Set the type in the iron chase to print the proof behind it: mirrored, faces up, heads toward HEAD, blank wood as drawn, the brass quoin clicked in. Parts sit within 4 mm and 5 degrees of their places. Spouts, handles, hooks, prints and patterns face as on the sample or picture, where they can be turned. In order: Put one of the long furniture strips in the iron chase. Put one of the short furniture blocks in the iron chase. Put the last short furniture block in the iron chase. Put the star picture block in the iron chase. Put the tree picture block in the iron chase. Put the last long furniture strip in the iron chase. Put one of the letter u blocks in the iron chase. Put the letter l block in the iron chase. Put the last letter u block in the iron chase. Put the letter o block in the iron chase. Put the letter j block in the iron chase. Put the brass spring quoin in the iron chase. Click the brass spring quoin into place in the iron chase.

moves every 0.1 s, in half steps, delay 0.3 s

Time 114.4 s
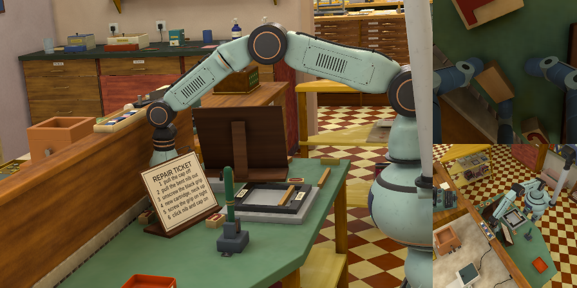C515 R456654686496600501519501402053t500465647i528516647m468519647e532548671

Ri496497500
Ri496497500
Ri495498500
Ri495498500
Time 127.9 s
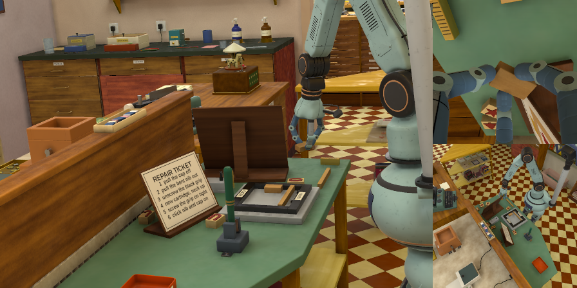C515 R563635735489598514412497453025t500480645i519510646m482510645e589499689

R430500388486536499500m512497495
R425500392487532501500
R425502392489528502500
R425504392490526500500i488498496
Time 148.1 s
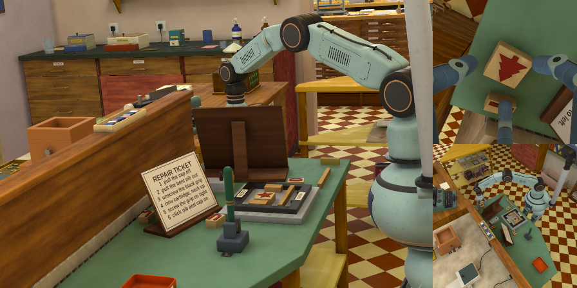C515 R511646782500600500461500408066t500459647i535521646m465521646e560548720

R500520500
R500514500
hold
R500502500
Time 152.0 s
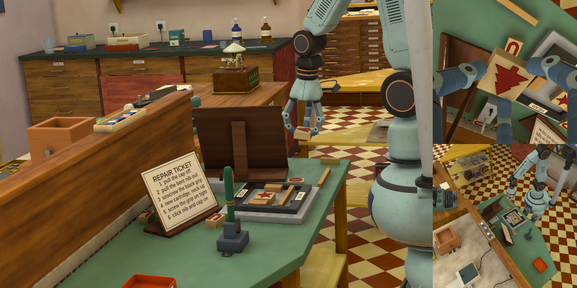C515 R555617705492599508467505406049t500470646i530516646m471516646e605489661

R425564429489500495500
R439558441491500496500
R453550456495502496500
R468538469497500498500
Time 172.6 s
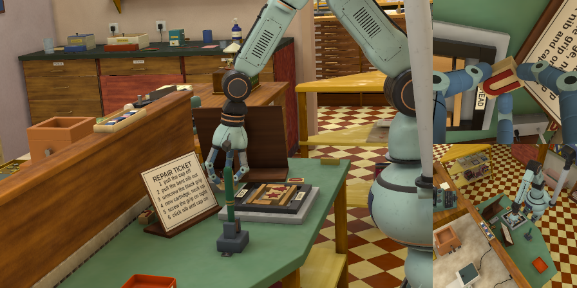C515 R499633660482598501426486565032t500476646i520511645m478513646e566504659

R526518546495544494500m508491496
R522526535496536495500
R512526521498526499500
R506522509500514500500
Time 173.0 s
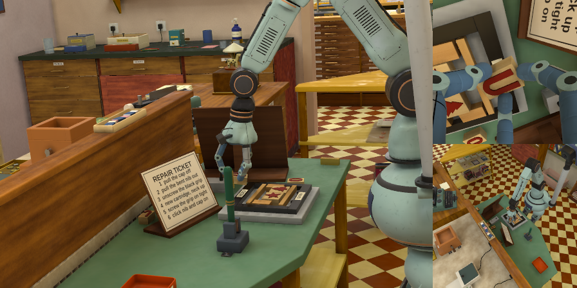C515 R506634672486599503462492592032t500476646i520511645m478513646e568503663

R502514501500506500500
Ri494497498
hold
hold
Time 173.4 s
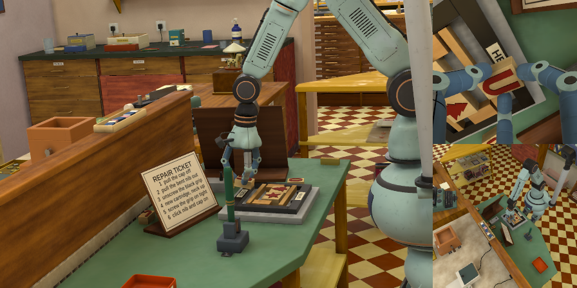C515 R510639677488599503481495598032t500476646i519511645m478512646e566505666

R498508499
R498516499498498499500
R498518499
R501516498498498499500
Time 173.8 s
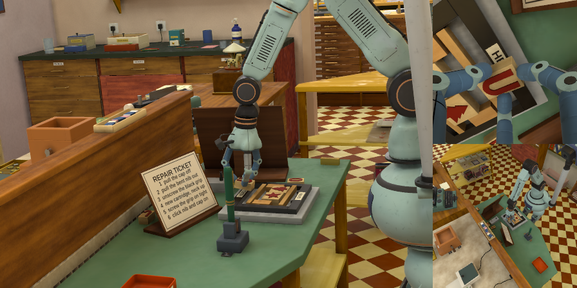C515 R510640677488599503482495598032t500476646i519512645m478512646e565506666

R521510491497498493500t500509497i495496498
R543506484495498489500
R537502487495500489500
R520502492497500488500
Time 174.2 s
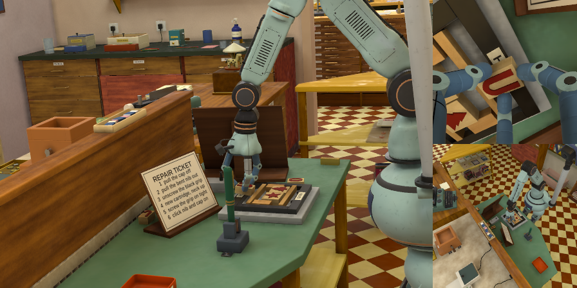C515 R510644677490599502481496598032t500476646i519512645m478512646e562508667

R511502495497500488500
R509502494497500490500
R494502484497500493500
R478500472i496497498m509491495
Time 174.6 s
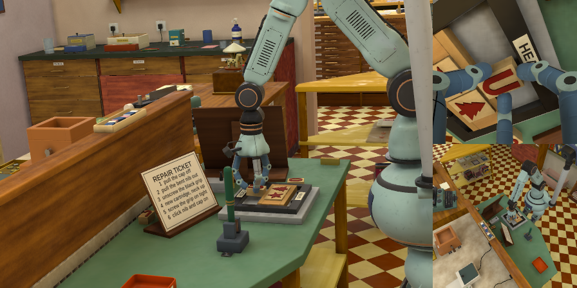C515 R517644674499600499480501598033t500476646i520511645m478512646e563507666

R470500456
R474500447
R481502454
R489504470
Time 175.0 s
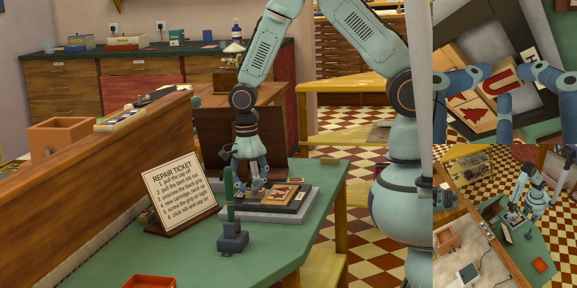C515 R515645669503600498480503598033t500476646i520511645m478512646e561509665

R495506486
R496506495
R498504496
R498502496
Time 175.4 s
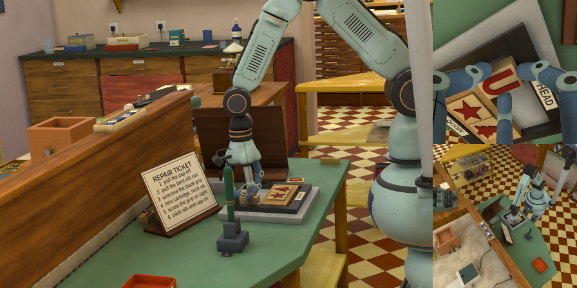C515 R511645661503600498480503598033t500475646i520511645m478512646e558510661

Ri497497499
R500500500
Rt499508497i499498500m507492497
Rt500506498i499499500m506494498
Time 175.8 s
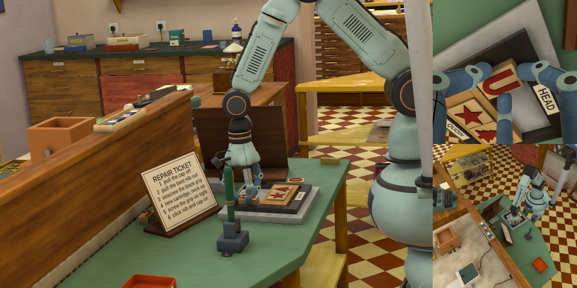C515 R511646660503600497480503598033t500476646i520511645m478512646e557511660

Rt500505498m504495498
Rt500502499i499499499m502498499
Rt500499500i501500500m499500500
Rt500497500i503501500m498501500
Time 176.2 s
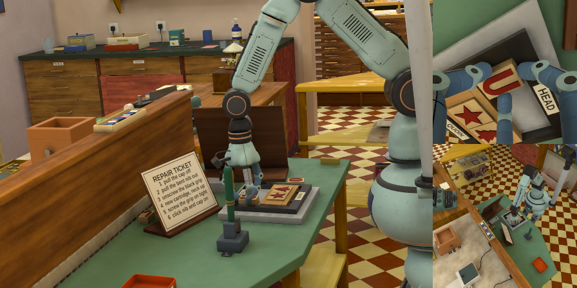C515 R511646660502600497480503598033t500476646i521512646m478513646e557511660

Rt500496500i504502500m497502500
hold
Rt500497500i503502500m499500500
Ri503502500m499500500
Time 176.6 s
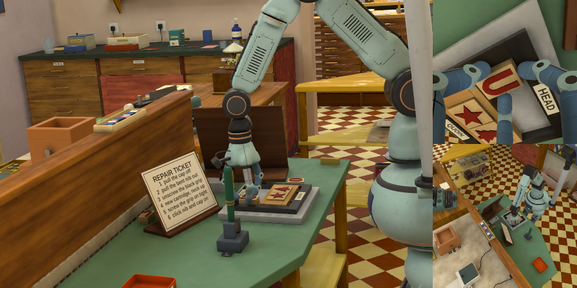C515 R511646660503600497480503598038t500473646i522512646m476514646e557511660

hold
Rm499501500
hold
hold
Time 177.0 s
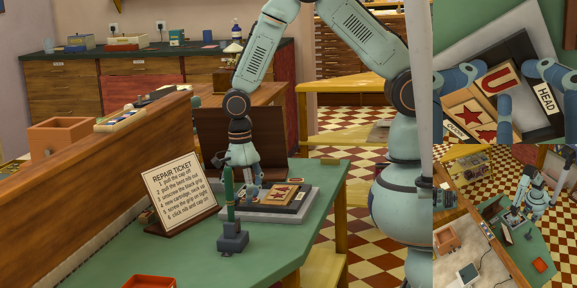C515 R511646660503600497480503598044t500470646i526514646m474515646e557511660

R500486500t500490500i509506500m491505500
R500470500
R501448506500498503500
R502432514502496504500t500497500i503502500m497502500
R505418538505488511500
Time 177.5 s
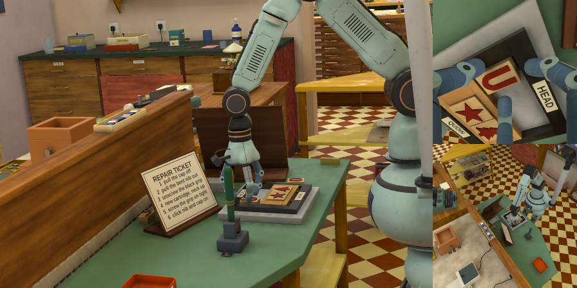C515 R510644660502600497480503598055t500464646i530517646m469517646e558510660

R507410562509480519500
R510408581511476523500
R508410592514476522500
R504416597515478521500
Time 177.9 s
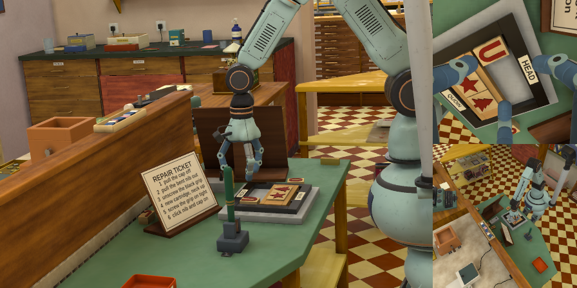C515 R511625668494600501471497596065t500459646i535520646m465520646e575499661

R504418601516482516500
R501418604515488511500
R499420605513492507500
R495430610512494504500
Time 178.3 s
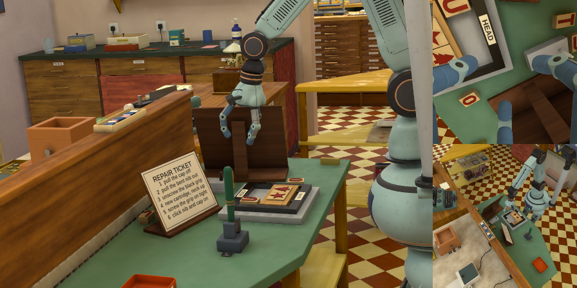C515 R512608687479597507458484590065t500459646i535520646m465520646e589493663

R493440616510498503500
R492460620510500500500
R491478626510498500500
R485508627510496497500
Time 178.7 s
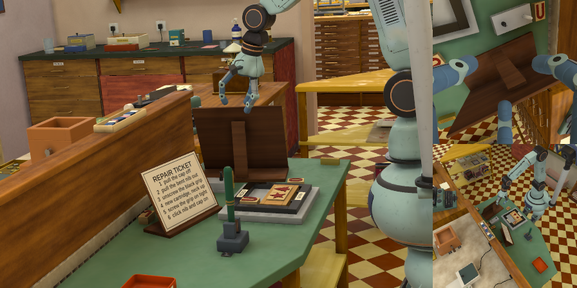C515 R512592711473595514454474585065t500459646i535520646m465520646e596491664

R482538620510492497500
R476568609511486495500
R474588595510482493500
R472602583507476490500
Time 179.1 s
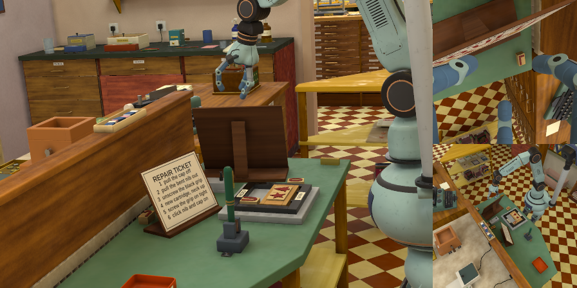C515 R510589738474595519451470582065t500459646i535520646m465520646e589495673

R468608578503470485500
R465610576498462482500
R463610572495456479500
R465604566494454478500
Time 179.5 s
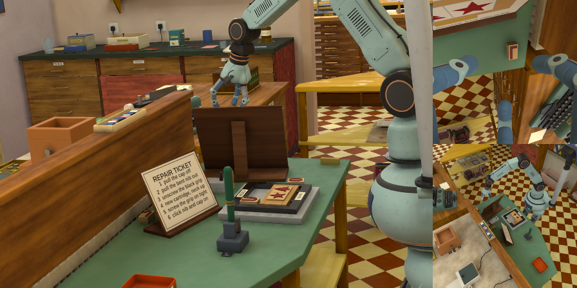C515 R505608759477595520437470571065t500459646i535520646m465520646e576506689

R466598562491456479500
R471586551490462483500
R479568536492470487500
R486546522496480492500
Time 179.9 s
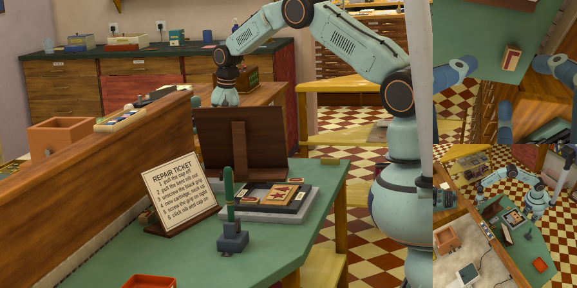C515 R497631774488599509413485547065t500459646i535520646m465520646e561530708

R491530513498490496500
R495514506498496499500
hold
hold
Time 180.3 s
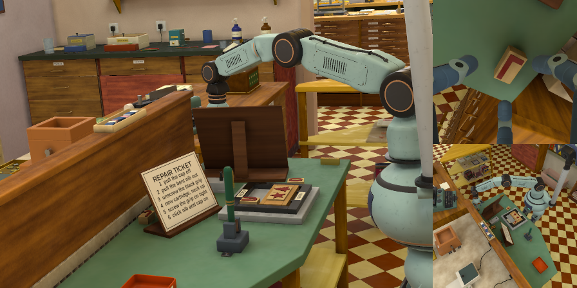C515 R494644781497600501405496530065t500459646i535520646m465520646e554558718

hold
hold
hold
R500510500
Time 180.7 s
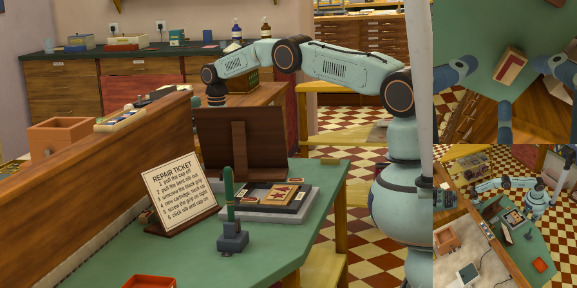C515 R494646782497600501404497529065t500459646i535520646m465520646e553563719

R500520497499498502500
R500526497
R501524498
R500520500
R500514500
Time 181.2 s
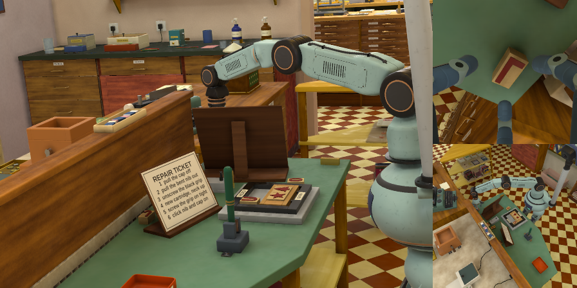C515 R493648781496600501404496528065t500459646i535520646m465520646e553563719

hold
R500502500
hold
hold
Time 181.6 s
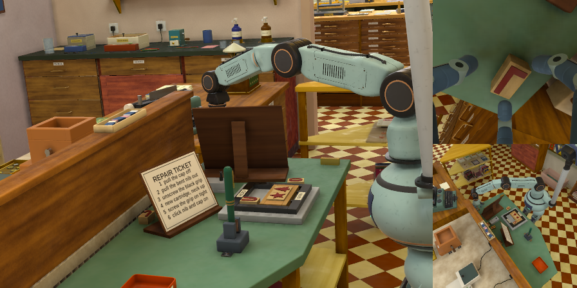C515 R494652781496600500404496528065t500459646i535520646m465520646e553566720

Rt500506500i496497500m505497500
Rt500512500i490494500m510494500
Rt500512500m510494500
Rt500512500i490495500m510494500
Rt500512500i501502500m499502500
Rt500512500
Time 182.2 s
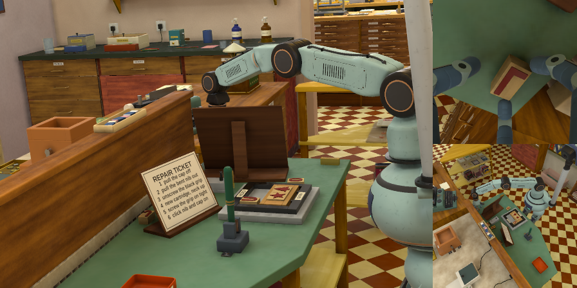C515 R494652781496600500404496528056t500465646i532518646m469518646e553566720

Rt500512500
Rt500499499i493497498m508497498
Rt500499498i489494497m512493497
Rt500501497i485492496m516491496
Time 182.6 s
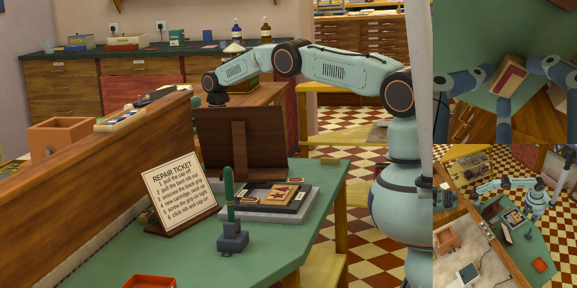C515 R494652781496600500404496528045t500481647i531517647m469517647e553566720

hold
hold
Rm514496495
hold
